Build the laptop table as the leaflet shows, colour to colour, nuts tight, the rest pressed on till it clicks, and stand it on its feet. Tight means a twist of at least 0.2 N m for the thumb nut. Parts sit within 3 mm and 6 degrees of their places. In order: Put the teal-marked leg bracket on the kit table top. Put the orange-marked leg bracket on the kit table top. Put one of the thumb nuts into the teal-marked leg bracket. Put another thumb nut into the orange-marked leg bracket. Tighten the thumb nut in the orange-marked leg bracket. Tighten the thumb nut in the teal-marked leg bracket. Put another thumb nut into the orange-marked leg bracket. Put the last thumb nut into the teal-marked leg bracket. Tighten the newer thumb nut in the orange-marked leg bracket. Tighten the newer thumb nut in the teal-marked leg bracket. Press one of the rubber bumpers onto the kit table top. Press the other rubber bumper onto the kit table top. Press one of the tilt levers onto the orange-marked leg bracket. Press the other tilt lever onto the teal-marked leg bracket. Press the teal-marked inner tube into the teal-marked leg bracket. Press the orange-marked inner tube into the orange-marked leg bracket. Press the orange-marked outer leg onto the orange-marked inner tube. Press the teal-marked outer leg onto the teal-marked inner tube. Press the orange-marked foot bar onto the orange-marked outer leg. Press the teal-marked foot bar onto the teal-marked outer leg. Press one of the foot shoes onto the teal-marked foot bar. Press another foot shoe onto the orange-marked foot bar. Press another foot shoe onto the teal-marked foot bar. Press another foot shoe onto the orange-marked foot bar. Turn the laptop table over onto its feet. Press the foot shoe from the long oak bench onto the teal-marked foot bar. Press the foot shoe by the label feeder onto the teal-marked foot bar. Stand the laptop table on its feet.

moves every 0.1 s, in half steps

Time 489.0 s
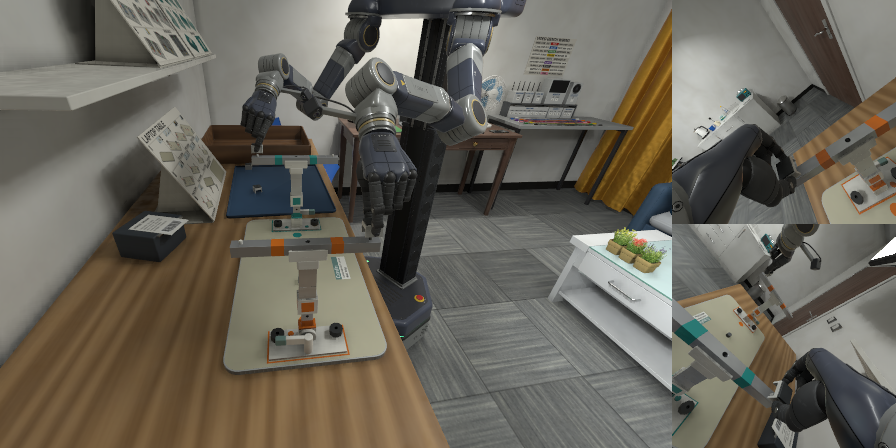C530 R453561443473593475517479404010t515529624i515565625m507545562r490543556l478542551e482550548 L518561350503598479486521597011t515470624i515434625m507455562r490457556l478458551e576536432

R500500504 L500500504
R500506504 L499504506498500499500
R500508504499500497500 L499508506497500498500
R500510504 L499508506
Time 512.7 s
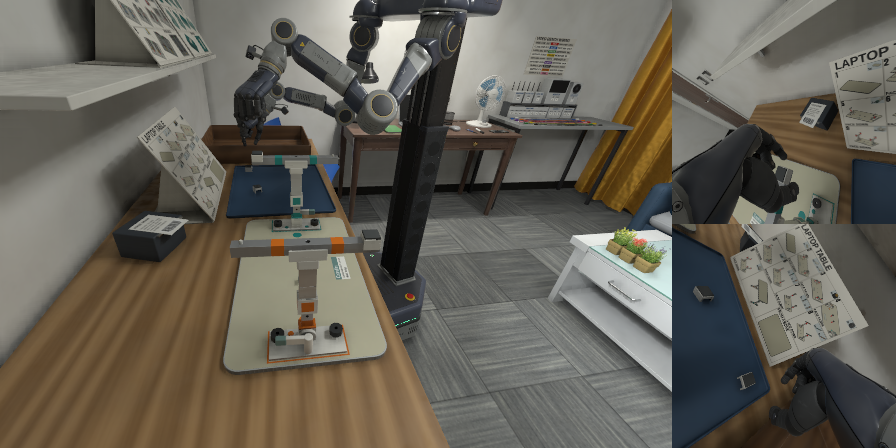C530 R415596571480597511432494427021t515522624i515572625m507543574r490540566l479539559e514567603 L448551454500600499559501581022t515479624i515428625m506456574r490460566l478461559e530539460

hold
hold
R501500498500496500500 L501502507500502500500
R501504487502476501500 L491520545500508500500
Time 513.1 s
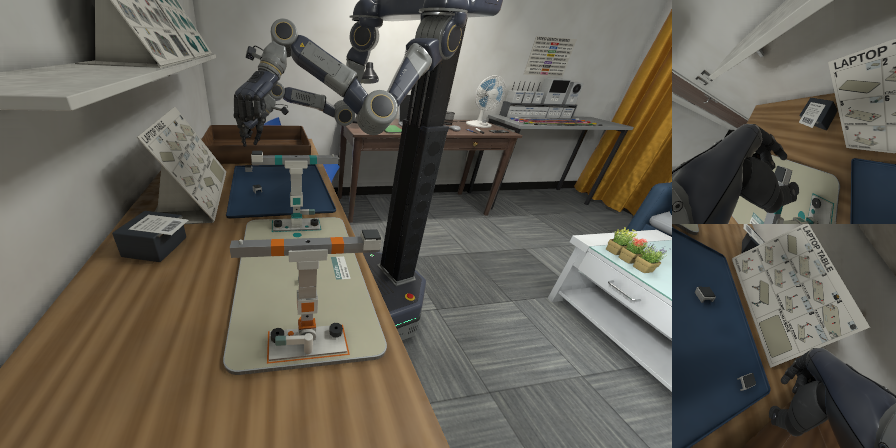C530 R415596571480597511433494426021t515522624i515572625m507543574r490540566l479539559e513567603 L448552454500600499559501580022t515479624i515428625m506456574r490460566l478461559e530539460

R500510475505452503500 L482540586500516500500
R499514472505444503500 L479554600500520500500
R497516476505442503500 L478562598500520500500
R498516478504442505500 L479568591500518500500e496516532
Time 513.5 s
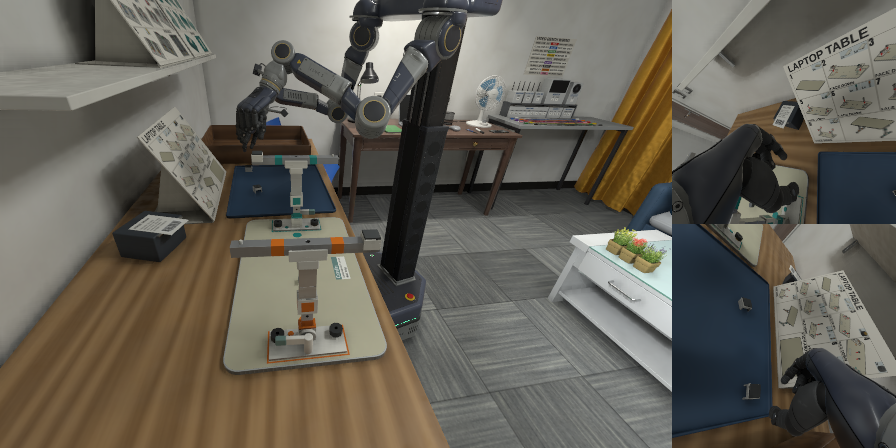C530 R414599565474596506467497405021t515522624i515572625m507543574r490540566l479539559e506564606 L443563474500600499570501571022t515479624i515428625m506456574r490460566l478461559e529544468

R501518482504442505500 L482572586502518501500e495514529
R502520488503442506500 L483578580502518501500
R502522492502446505500 L484582578502516501500
R502534497501464503500 L484584574502516501500
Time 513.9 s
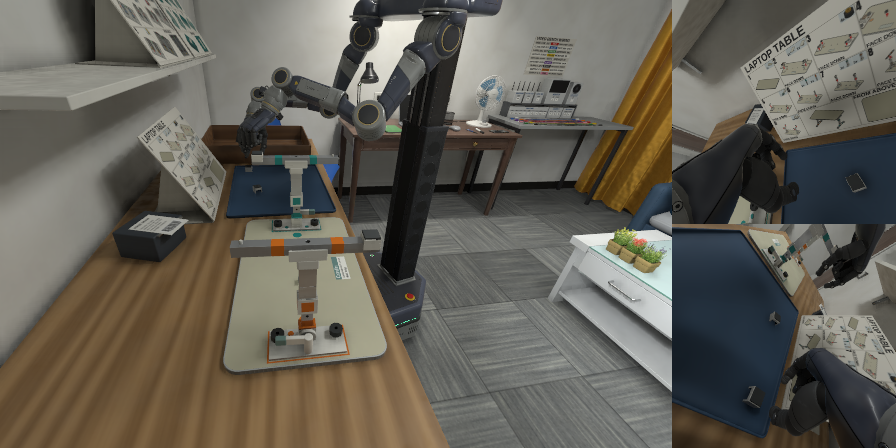C530 R414604561470595496511499401021t515522624i515572625m507543574r490540566l479539559e496560608 L438581493500600499579500562022t515479624i515428625m506456574r490460566l478461559e528548475

R503542499501482503500 L486588570502516501500
R503528499 L487592564500514500500
L489592558500512500500
R503498499500500500500 L493580537501510503500e492500523
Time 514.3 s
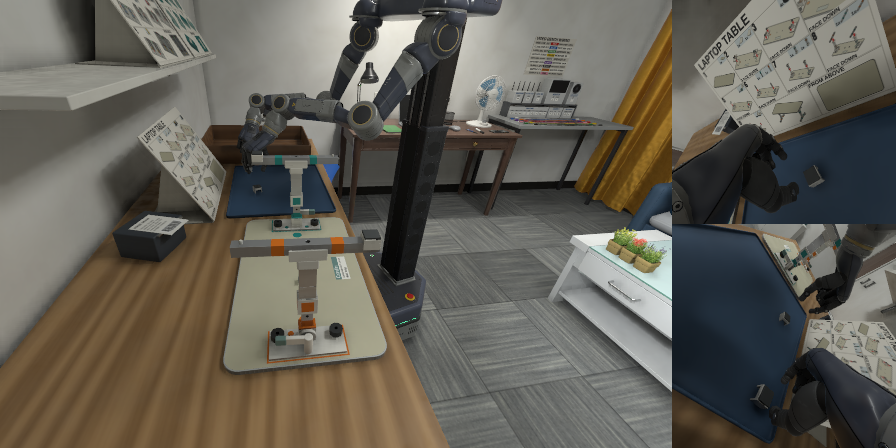C530 R413610561469595494519500402021t515522624i515572625m507543574r490540566l479539559e495559608 L434604509501600499586499551022t515479624i515428625m506456574r490460566l478461559e527550484

L498562515
R503498499 L501534503
hold
hold
hold
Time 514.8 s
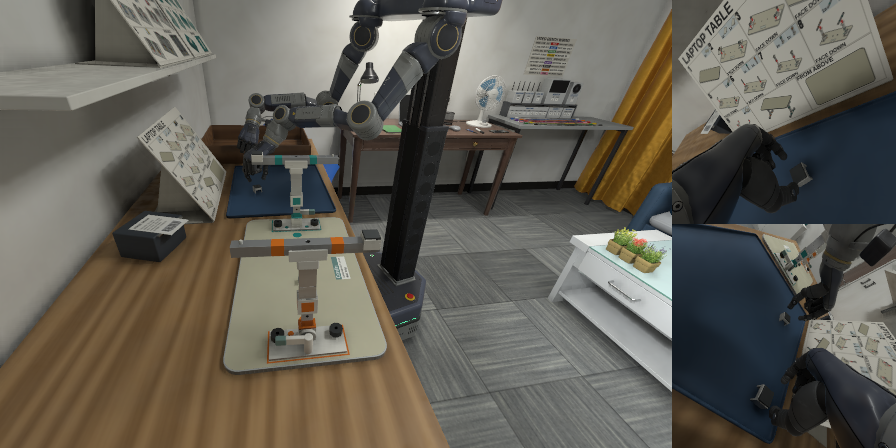C530 R414611561470595494519500402021t515522624i515572625m507543574r490540566l479539559e495559608 L434610510500600500586500551022t515479624i515428625m506456574r490460566l478461559e526550485

hold
R503512502 L502512501
R504526505 L502526501
R505530503 L502530501
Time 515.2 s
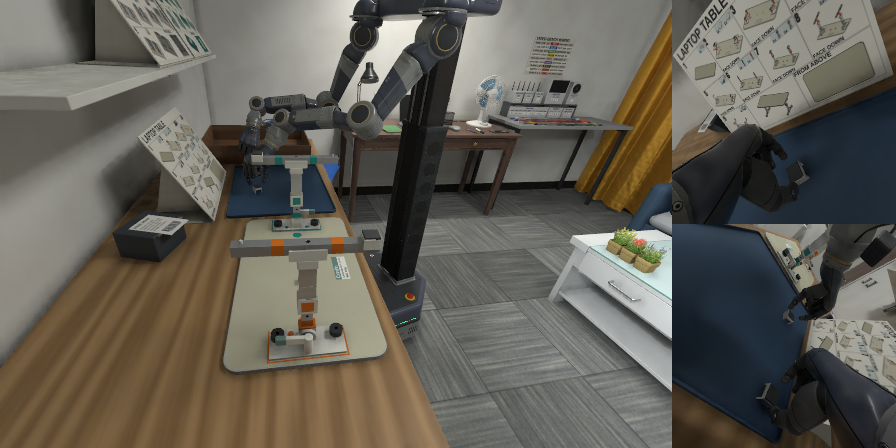C530 R414614562470595494519500402021t515522624i515572625m507543574r490540566l479539559e495559607 L434613510500600500586500551022t515479624i515428625m506456574r490460566l478461559e526550486

R502528501 L502530501
R503524499 L503526499
R503518499t500504500i500496500 L504520497t500496500i500504500
R503510499t500505500i500495500 Li500505500
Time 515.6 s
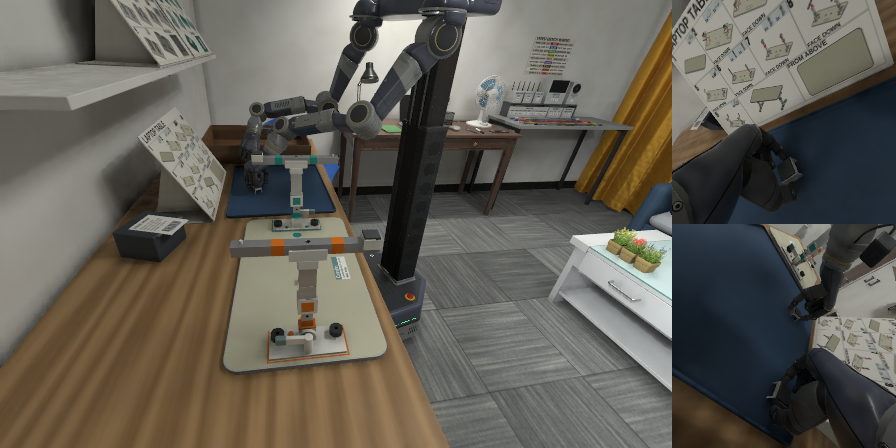C530 R414620562470595494519499402018t515524624i515570626m507543574r490540566l479539559e495559607 L434620510500600500586500551019t515477624i515430625m506456574r490460566l478461559e526550488

Ri500495500 L503502499t500496500i500505500
Rt500504500i500495500 Lt500497500i500505500
Rt500503500i500495500 Lt500497501i500505500
Rt500499500i500499500 L503496499i500505500
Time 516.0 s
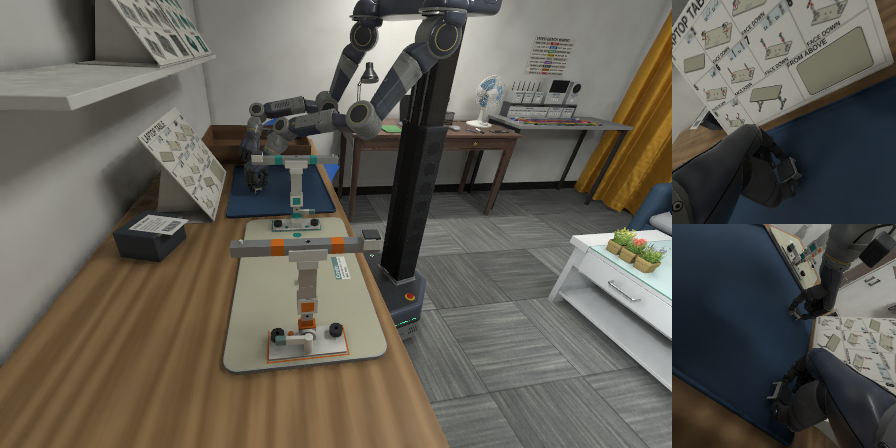C530 R414620562470595494519500402013t515527624i515566626m507543574r490540566l479539559e494559607 L434620511500600500586500551014t515474625i515434626m506456574r490460566l478461559e526550489

Rt501507498i501492497m500500499r500500499l500500499 Lt500497499i500505498
Rt502516496i503484495m500500497r500500497l500500497 Lt501488496i501512496m500500497r500499498l501500498
Rt502522493i503480493 Lt502480493i503518493r500500497
Rm500500497r500500497l501500497 Lt502479493i503519493m500500497r500500497l501499497
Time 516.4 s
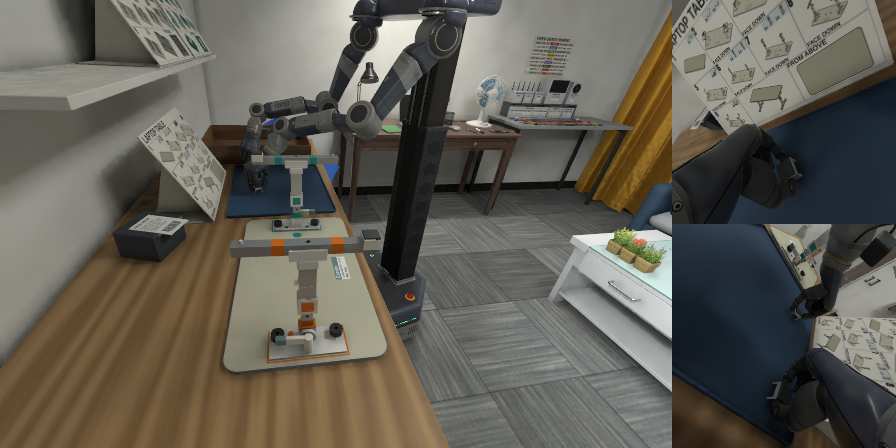C530 R414620562470595494519500402010t515528624i515564625m507543571r490540563l479539557e494559607 L434620511500600500586500551012t515473624i515436625m506456572r490460564l479461557e526550488

R503494499i503480493m500500497r500500497l501501497 L503494499t502479494i504520493m500500497r500500497
R503468499m500500497 L503470499m500500497r500500497l501500498
R506440497m500500497r500500497l500501498 L504442497501498498500i503520493m500500497r500500497l500500498
R519434486498498499500 L505426491500496500500m500500497r500500497l500500498
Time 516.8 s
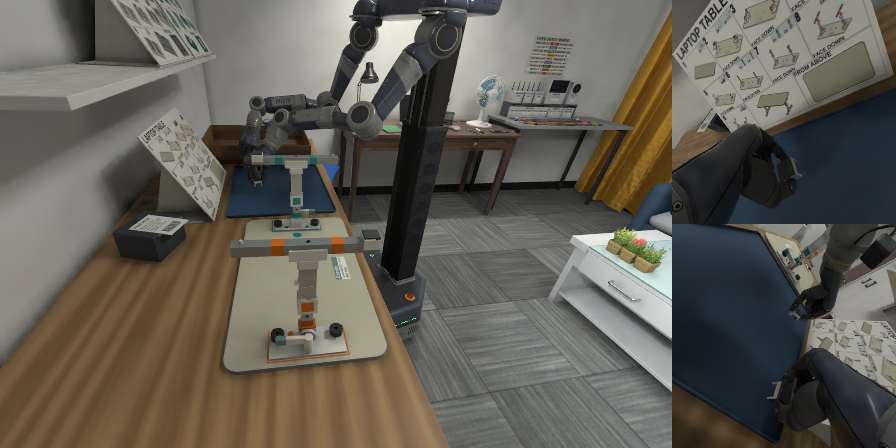C530 R414613562469595494519499402010t515528624i516564625m507543568r490540560l479540554e495560607 L434613511500600500586500551011t515472624i517436625m506456568r490460561l479460555e526550487

R534440471497496498500m500500497r500501497l500500498 L509420480500492500500
R553440454497494498500 L513414464498486499500m500500497r500499497l500499498e500492470
R567438441495492497500m500500497r500501498l500501498 L516408450497482501500e498490467
R571432439493492496500 L521406441497478501500m500500497l500499498e500488470
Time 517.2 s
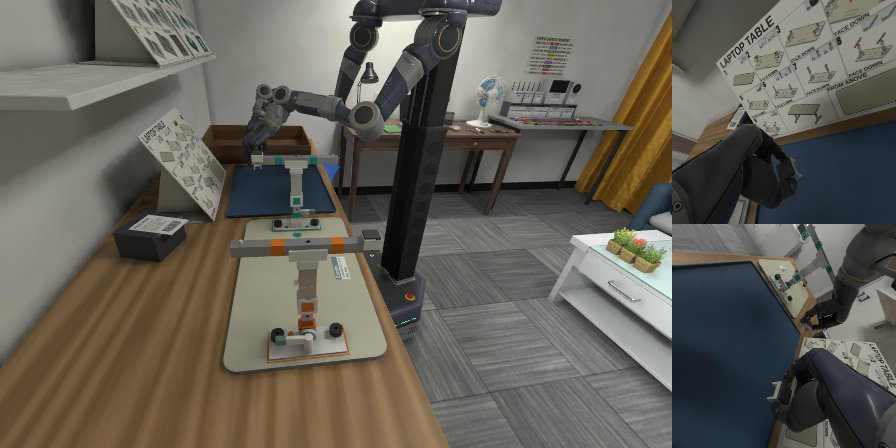C530 R427598551472595489524495403010t515528624i516564625m507543564r490541557l478541552e501563606 L436592501499600499579501561011t515472624i515436625m507456565r490459557l478459552e527549481

R570426440492492498500 L522406436496476500500
R568424444494492499500t503520494m500501499r500501499l500501499 L523410433496476500500m500499498r500499499l500499499
R565420445495492497500 L523416430496474500500
R562418445495492497500e490498497 L523420426495474502500
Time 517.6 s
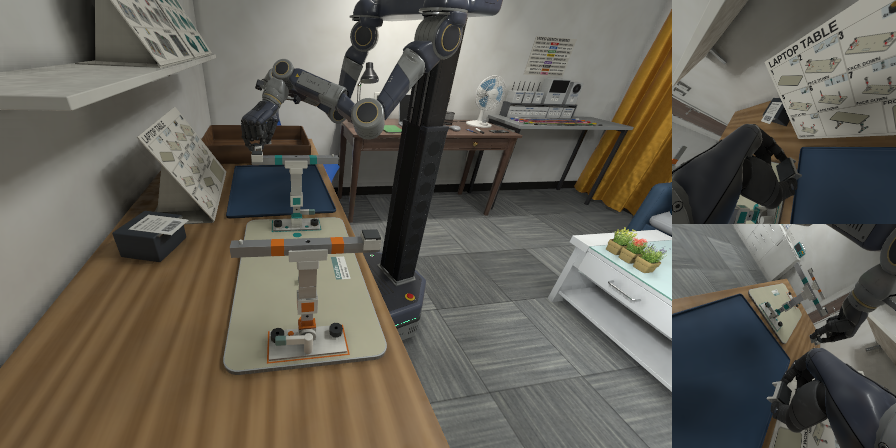C530 R441580538474595483530491405011t515528624i516564625m507544563r490542556l478542551e505564604 L441572486499600496566504575012t515472624i515436625m507455562r490458556l478458551e527547475

R558426450495494497500e485496498 L526424421495472502500r499498499
R538456468497496498500 L528428417496470500500
R515486490 L528434413496470500500
L530442409495470502500e496474466
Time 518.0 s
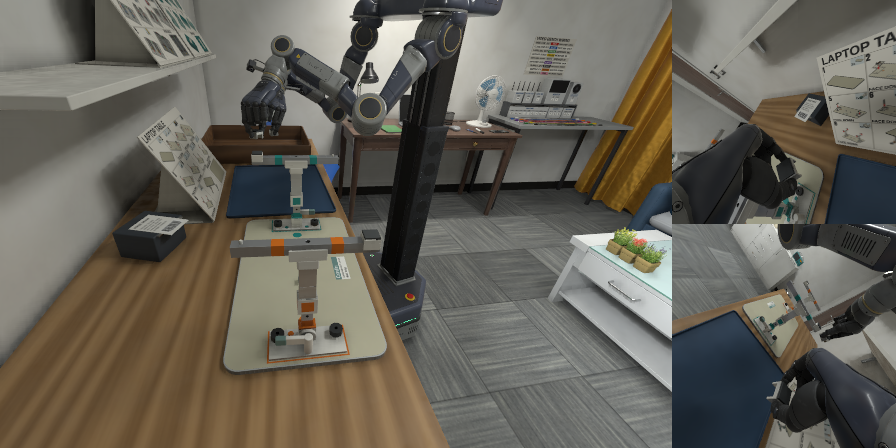C530 R448572532475595480532489406011t515528624i516564625m507544563r490542556l478542551e503564603 L447557467499600492547507588012t515472624i515436625m507455562r490457556l478458551e526542469

R499500502498500499500 L529450406493468501500e499474465
L531458403493466501500e500476470
R502498501 L531466407495468502500e504480472
L520480443497480501500
